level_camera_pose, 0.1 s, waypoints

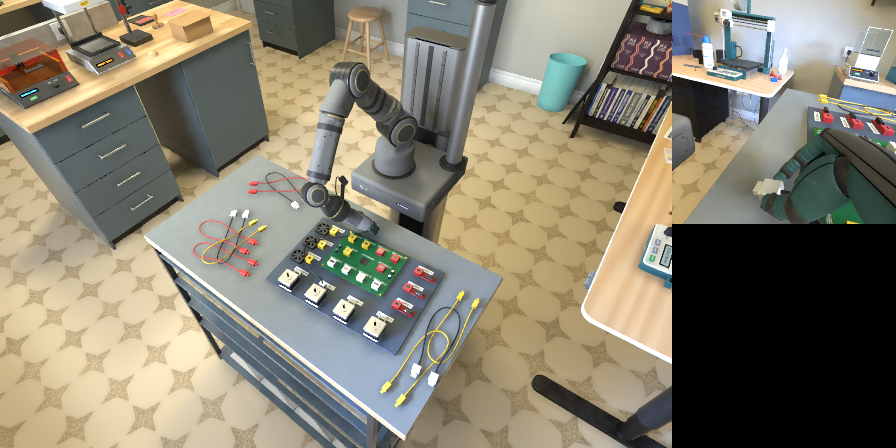R 65 879 798, 41 82 40, 70 0 -72, 6, tips 12 25 104, 13 50 106, 5 37 59. Base. Camera 1758, -4 73 68, 100 5 0
R516720450541582540570500428006t500500500i500500500m500500500 B500500500

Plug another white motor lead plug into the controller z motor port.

R514711447541582540570500429000t501514495i502485495m500500497 B500501500
